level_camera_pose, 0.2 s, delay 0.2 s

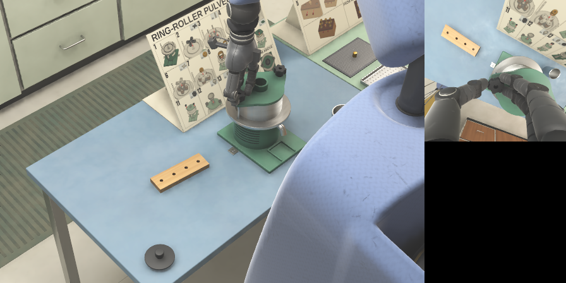R 85 1149 1308, 0 100 0, 41 0 91, 24, tips 0 -26 176, 15 18 179, -15 25 178. Base. Camera 1360, 1 71 70, 100 -1 0
R521787577500600500541500591024t500500500i500500500m500500500 B500500500

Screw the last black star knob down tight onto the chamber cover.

R521787577500600500546500589006t500509498i500492497m500493499
